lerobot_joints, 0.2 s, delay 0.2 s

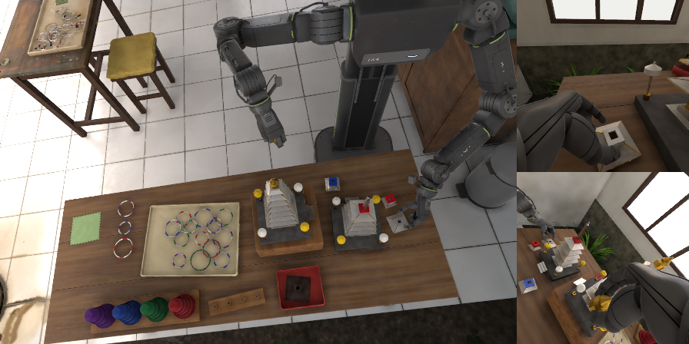R joints 126 107 -110 129 94 -71 -3, 372 -373 1172, 0 0 -100, 89 45 0, 18, tips 12 24 104, 19 54 105, 6 55 105, -9 36 47, -18 35 43. L joints 33 29 -71 82 -2 -31 113, 542 45 834, 18 -62 -77, -96 -28 0, 24, tips 13 -14 104, 13 -65 106, 5 -36 62, -8 -33 55, -18 -33 50. Torso joints 844. Base. Camera 892 -304 2073, -41 -13 -90, -1 99 -14
{"right_j1.pos": 126.2, "right_j2.pos": 107.0, "right_j3.pos": -109.8, "right_j4.pos": 128.7, "right_j5.pos": 93.5, "right_j6.pos": -71.1, "right_j7.pos": -2.9, "right_grip.pos": 22, "right_thumb_x.pos": 12.4, "right_thumb_y.pos": 23.9, "right_thumb_z.pos": 103.9, "right_index_x.pos": 19.4, "right_index_y.pos": 53.8, "right_index_z.pos": 104.9, "right_middle_x.pos": 5.6, "right_middle_y.pos": 55.2, "right_middle_z.pos": 104.8, "right_ring_x.pos": -8.9, "right_ring_y.pos": 36.0, "right_ring_z.pos": 46.6, "right_little_x.pos": -18.3, "right_little_y.pos": 35.0, "right_little_z.pos": 42.7, "left_j1.pos": 32.6, "left_j2.pos": 29.3, "left_j3.pos": -70.6, "left_j4.pos": 81.8, "left_j5.pos": -2.4, "left_j6.pos": -30.7, "left_j7.pos": 112.8, "left_grip.pos": 30, "left_thumb_x.pos": 12.7, "left_thumb_y.pos": -13.5, "left_thumb_z.pos": 104.4, "left_index_x.pos": 12.9, "left_index_y.pos": -64.8, "left_index_z.pos": 105.6, "left_middle_x.pos": 5.3, "left_middle_y.pos": -36.4, "left_middle_z.pos": 62.2, "left_ring_x.pos": -7.9, "left_ring_y.pos": -33.4, "left_ring_z.pos": 55.0, "left_little_x.pos": -17.9, "left_little_y.pos": -32.9, "left_little_z.pos": 50.0, "t1.pos": 844.4, "forward.pos": 0.0, "left.pos": 0.0, "turn_left.pos": 0.0}

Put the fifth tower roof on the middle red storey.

{"right_j1.pos": 126.2, "right_j2.pos": 107.0, "right_j3.pos": -109.7, "right_j4.pos": 128.7, "right_j5.pos": 93.6, "right_j6.pos": -71.2, "right_j7.pos": -2.8, "right_grip.pos": 4, "right_thumb_x.pos": 12.7, "right_thumb_y.pos": 35.5, "right_thumb_z.pos": 100.9, "right_index_x.pos": 17.8, "right_index_y.pos": 48.5, "right_index_z.pos": 103.2, "right_middle_x.pos": 5.7, "right_middle_y.pos": 48.5, "right_middle_z.pos": 102.2, "right_ring_x.pos": -9.1, "right_ring_y.pos": 36.3, "right_ring_z.pos": 46.3, "right_little_x.pos": -17.8, "right_little_y.pos": 34.5, "right_little_z.pos": 43.1, "left_j1.pos": 32.7, "left_j2.pos": 26.8, "left_j3.pos": -71.3, "left_j4.pos": 78.1, "left_j5.pos": -4.5, "left_j6.pos": -29.6, "left_j7.pos": 114.5, "left_grip.pos": 15, "left_thumb_x.pos": 12.7, "left_thumb_y.pos": -20.7, "left_thumb_z.pos": 104.0, "left_index_x.pos": 12.9, "left_index_y.pos": -55.9, "left_index_z.pos": 105.2, "left_middle_x.pos": 5.2, "left_middle_y.pos": -36.4, "left_middle_z.pos": 63.2, "left_ring_x.pos": -7.9, "left_ring_y.pos": -33.6, "left_ring_z.pos": 55.4, "left_little_x.pos": -17.9, "left_little_y.pos": -32.9, "left_little_z.pos": 50.8, "t1.pos": 844.0, "forward.pos": 0.1, "left.pos": -0.2, "turn_left.pos": 0.0}
